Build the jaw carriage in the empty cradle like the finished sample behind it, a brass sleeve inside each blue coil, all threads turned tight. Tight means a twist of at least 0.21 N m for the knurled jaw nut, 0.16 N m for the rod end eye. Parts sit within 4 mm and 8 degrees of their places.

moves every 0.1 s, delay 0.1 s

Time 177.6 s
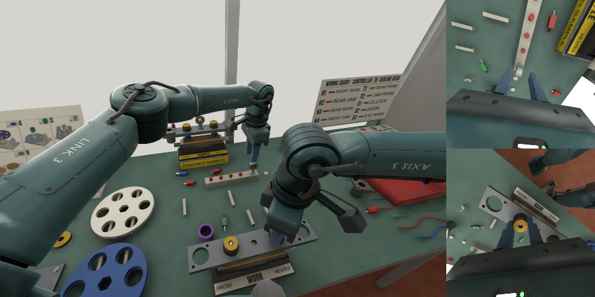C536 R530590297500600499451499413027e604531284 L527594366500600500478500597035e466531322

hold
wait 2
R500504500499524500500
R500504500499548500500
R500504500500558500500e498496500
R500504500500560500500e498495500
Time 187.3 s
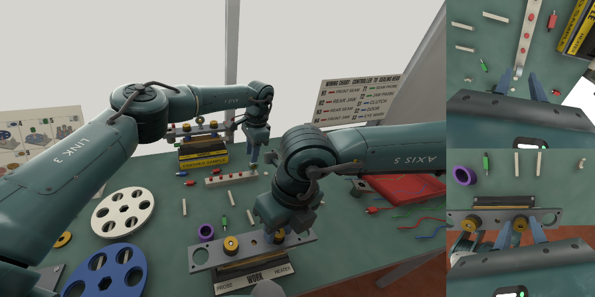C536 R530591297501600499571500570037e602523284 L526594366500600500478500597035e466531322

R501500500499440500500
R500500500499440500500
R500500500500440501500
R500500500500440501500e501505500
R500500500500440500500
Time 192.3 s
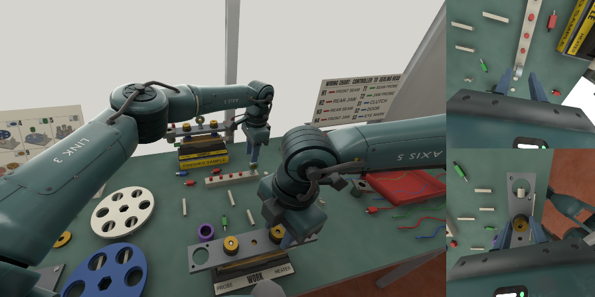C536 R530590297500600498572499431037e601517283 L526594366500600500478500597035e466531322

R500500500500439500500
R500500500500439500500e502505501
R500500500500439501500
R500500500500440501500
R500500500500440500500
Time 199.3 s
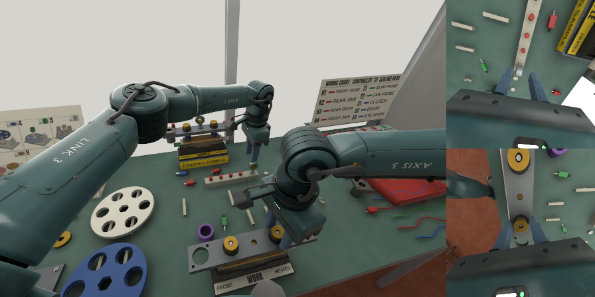C536 R530591297501600499440501580037e603528284 L526594366500600500478500597035e466531322

R500500500500440500500
R500500500500440501500
R500500500499440501500e500503500
R500500500500440500500
R500500500500440500500
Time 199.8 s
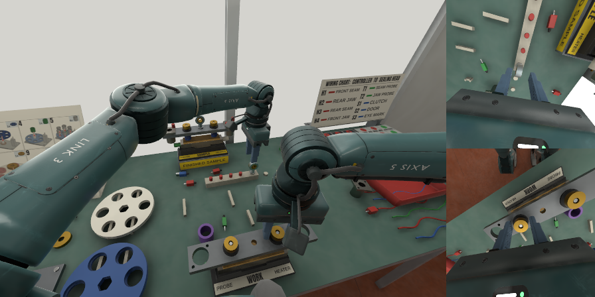C536 R530591297500600499402500482037e603530284 L526594366500600500478500597035e466531322

R500500500500440500500
R500501500500439500500e501502500
R500500500500448500463
R500500500500488500500
R500500500500531500500
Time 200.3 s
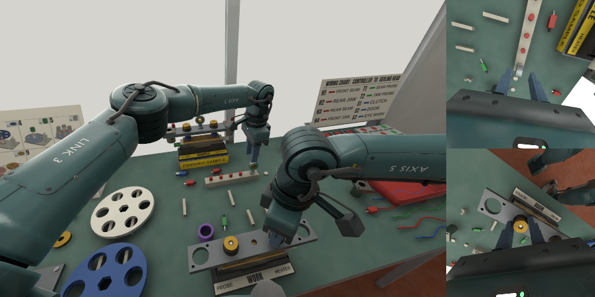C536 R530591297500600499440499420027e604531284 L526594366500600500478500597035e466531322

R500500500500553500500
R500500500500557500500
R500500500500558500500e498495500
R500500500500558500500
R500500500500558499500
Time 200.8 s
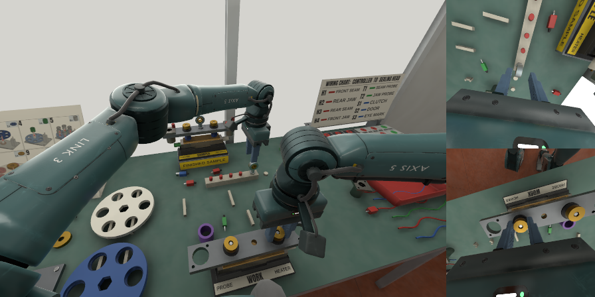C536 R530591297500600499400500501027e604530284 L526594366500600500478500597035e466531322

R500500500500558499500e499494500
R500500500500558499500
R500500500500558499500
R501500500500558499500
R501500500500558499500e498494500
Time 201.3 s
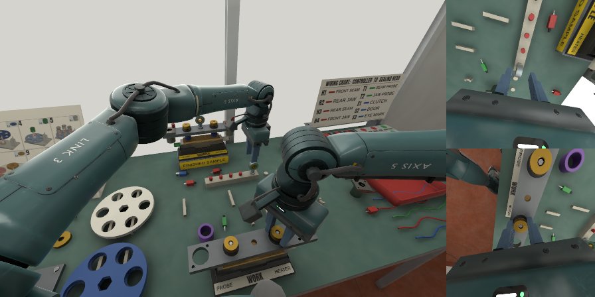C536 R530591297500600499452501588027e603528284 L526594366500600500478500597035e466531322

R501500500500558499500
R501500500500557499500
R501500500500558499500e497493500
R501500500500558499500
R501500500500558499500
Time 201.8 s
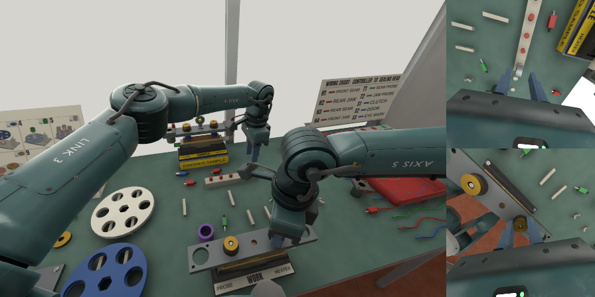C536 R530591297500600499561501579027e603525284 L527594366500600500478500597035e466531322

R501500500500558500500e498493499
R500500500500559500500
R500500500500558500500
R500500500500558499500
R500500500500559499500 L501501500
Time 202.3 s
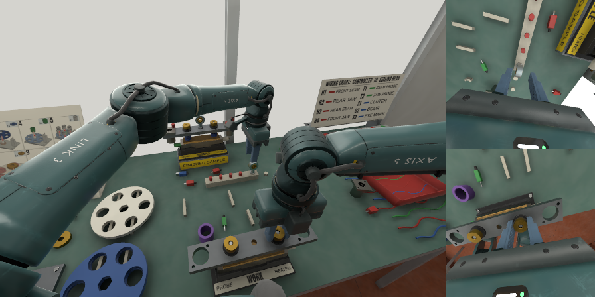C536 R530591297500600499599499486027e602522284 L526594366500600500478500597035e466531322

R500500500500559500500e499490498 L505506500
R500500500500559500500 L508513500
R500500500500559499500 L507521501
R500500500500557499500 L504525501
R500500500500544500500 L502521501
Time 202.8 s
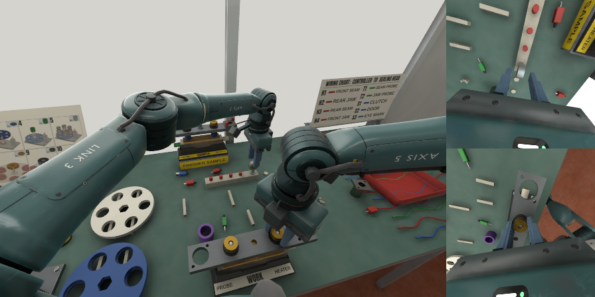C536 R530591297501600499548499412028e601518283 L529602366500600499478500597035e470536321

R500500500500529500500 L501514500
R500500500500515500500 L500507499
hold
hold
hold
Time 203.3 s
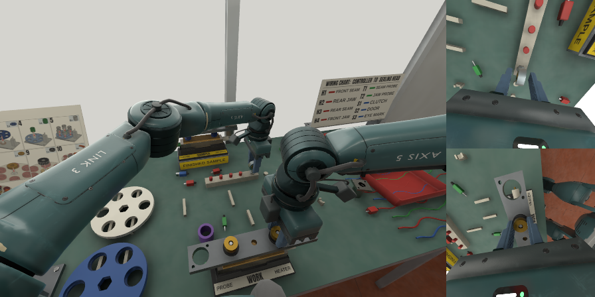C536 R530591297500600499523499403027e601517283 L529606366500600500478500597035e471538321

R500500500500506500500 L500500500501500499465
R500500500500510500500
R500500500500508499500 L500500501500500500500
hold
hold
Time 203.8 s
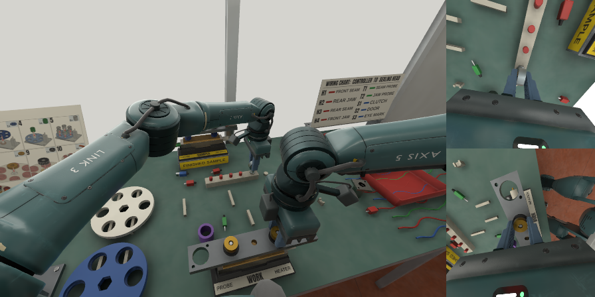C536 R530591297501600499513499401027e601516283 L529606367500600500478500597016e470538321

hold
hold
hold
R500500500500500500513
hold
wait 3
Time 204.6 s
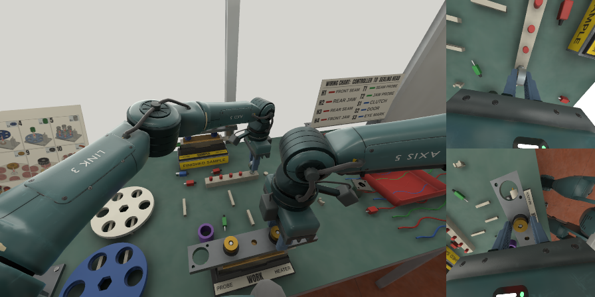C536 R530591297501600499513499401040e601516283 L529606367500600500478500597016e470538321

hold
R500500500500488500500
R500500500500479500461
R501500500500484500500
hold
R500500500
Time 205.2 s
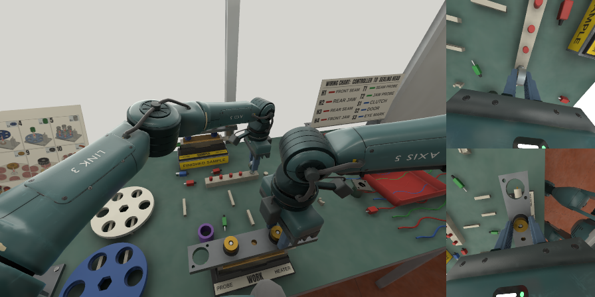C536 R530591297501600499533499406028e601517283 L529606366500600500478500597016e470538321

hold
R500500500500503500500
R500500500500507500500
R500500500500510500500
R500500500500511500500
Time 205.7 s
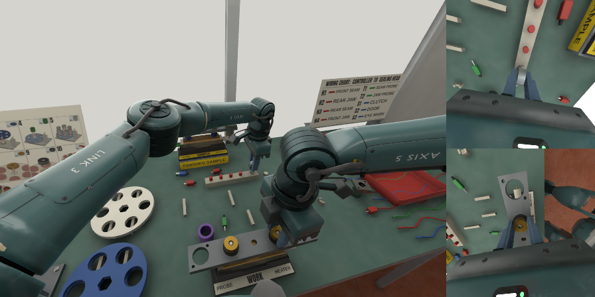C536 R530591297501600499526499404027e601517283 L529606366500600500478500597016e470538321

hold
hold
hold
R500500500500501500512
hold
hold
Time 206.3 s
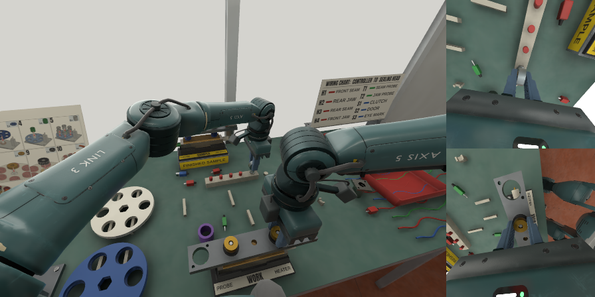C536 R530591297501600499521499402037e601517283 L529606366500600500478500597016e470538321

hold
hold
hold
R501488500e501491496 L500487499
R504476500500499500500 L500474498500503500500
R517473499500493500500 L499468492500512500500
